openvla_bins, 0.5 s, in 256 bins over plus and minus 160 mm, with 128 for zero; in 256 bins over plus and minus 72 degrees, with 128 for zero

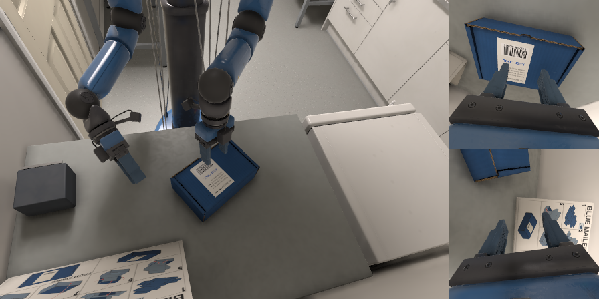R -228 72 659, 55 82 14, 43 -14 -89, 63. L -28 11 718, -4 67 74, 72 -50 48, 54. Base. Camera 756, 12 -51 -85

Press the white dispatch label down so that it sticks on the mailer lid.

127 128 128 128 128 128 191 176 84 134 106 127 131 190 128 128 128
